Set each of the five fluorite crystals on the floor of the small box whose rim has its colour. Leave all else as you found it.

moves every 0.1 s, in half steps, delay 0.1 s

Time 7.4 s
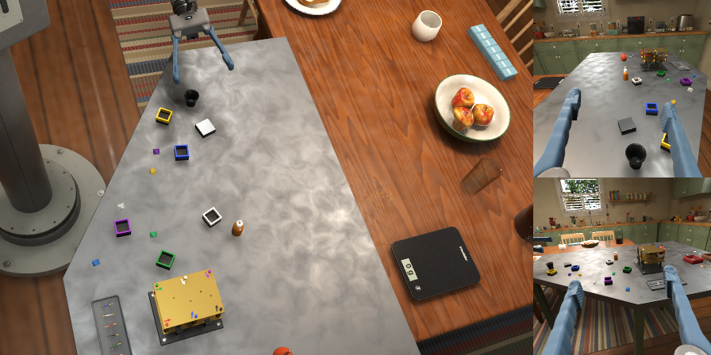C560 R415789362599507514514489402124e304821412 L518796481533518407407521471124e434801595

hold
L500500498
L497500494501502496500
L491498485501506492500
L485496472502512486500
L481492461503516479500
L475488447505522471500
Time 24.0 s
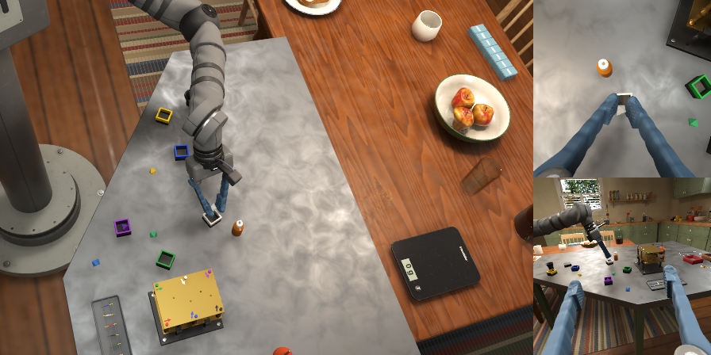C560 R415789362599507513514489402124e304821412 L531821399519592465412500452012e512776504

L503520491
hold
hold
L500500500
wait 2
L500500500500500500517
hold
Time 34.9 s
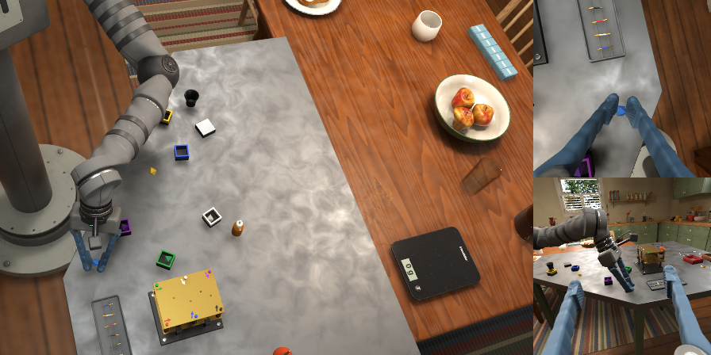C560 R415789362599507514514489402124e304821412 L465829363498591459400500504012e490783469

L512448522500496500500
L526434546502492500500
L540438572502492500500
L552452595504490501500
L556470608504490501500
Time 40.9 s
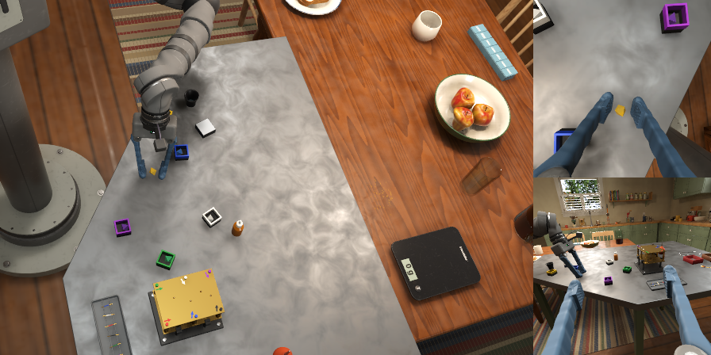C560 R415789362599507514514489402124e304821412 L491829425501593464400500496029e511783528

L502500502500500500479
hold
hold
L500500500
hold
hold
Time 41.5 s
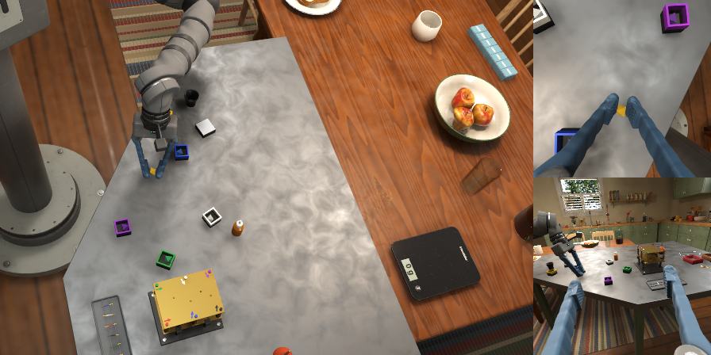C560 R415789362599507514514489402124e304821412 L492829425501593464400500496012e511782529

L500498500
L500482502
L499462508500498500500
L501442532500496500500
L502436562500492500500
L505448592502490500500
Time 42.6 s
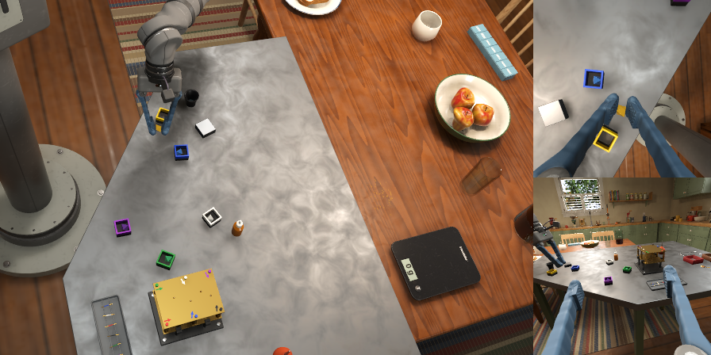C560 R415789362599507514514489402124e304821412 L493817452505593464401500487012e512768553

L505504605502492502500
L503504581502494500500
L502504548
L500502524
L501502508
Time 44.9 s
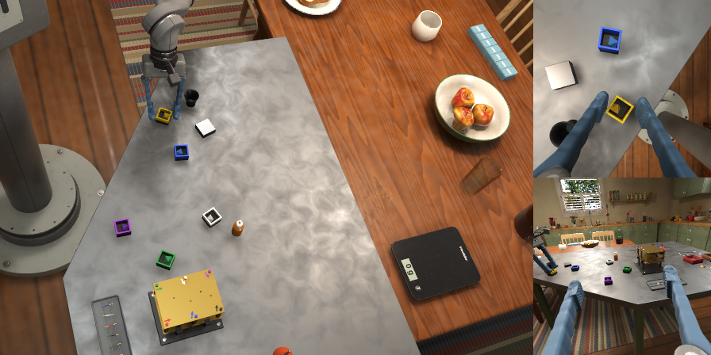C560 R415789362599507514514489402124e304821412 L495824466506593465402500482052e506760571

L500500500500500500540
L500500500500500500540
L500500500500500500540
L500498500500500500537
hold
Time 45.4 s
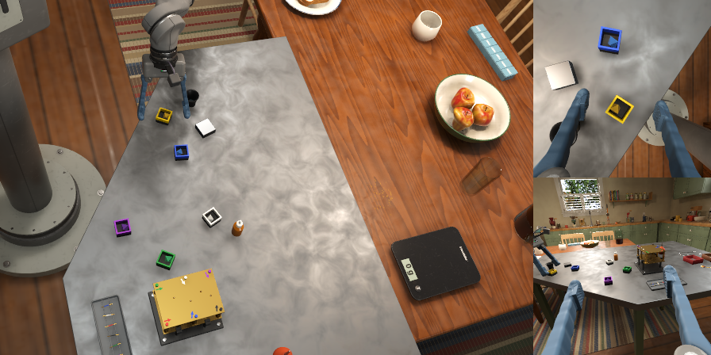C560 R415789362599507514514489402124e304821412 L495824466506593465402500482107e506760571

hold
L500496500
L502474502
L509448503
L524418508
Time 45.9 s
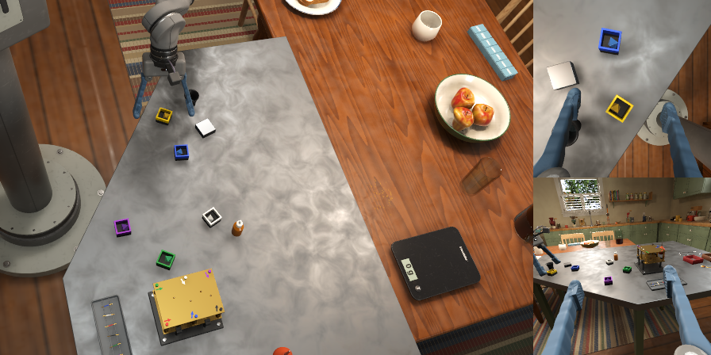C560 R415789362599507514514489402124e304821412 L495822466506593465402500482124e506759571

L539402516
L561400524
L574412528
L576434528
L565454526
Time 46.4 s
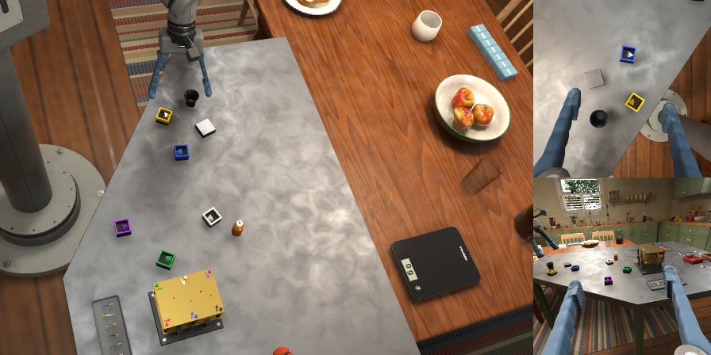C560 R415789362599507514514489402124e304821412 L506803471507593465402500482124e504750576

L543474517500498500500
hold
hold
L502500500500500500500
hold
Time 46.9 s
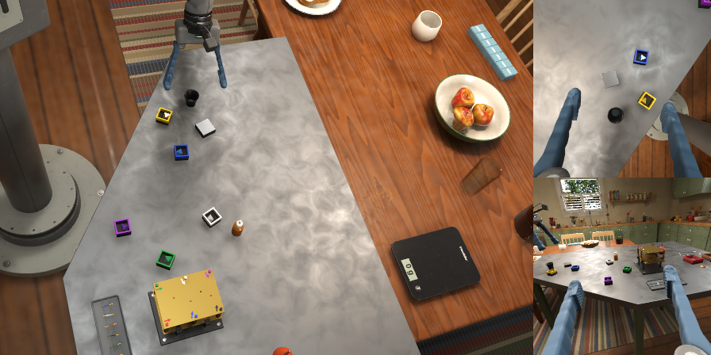C560 R415789362599507514514489402124e304821412 L513798473506593465402500482124e503746579

hold
hold
hold
hold
hold
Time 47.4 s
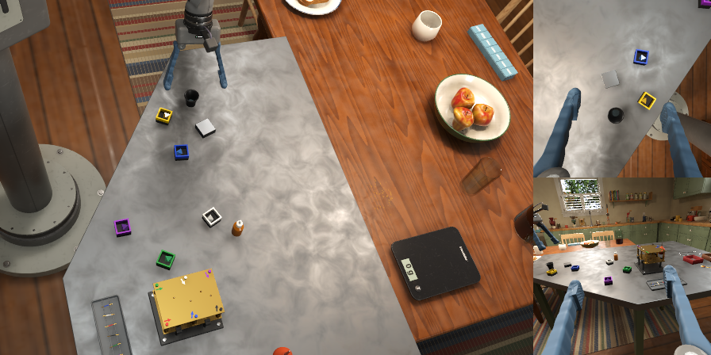C560 R415789362599507514514489402124e304821412 L513798473506593465402500482124e503746579

hold
hold
hold
hold
hold
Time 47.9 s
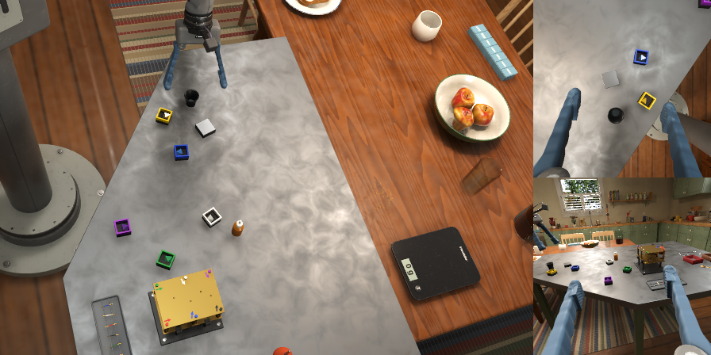C560 R415789362599507514514489402124e304821412 L513798473506593465402500482124e503746579

done
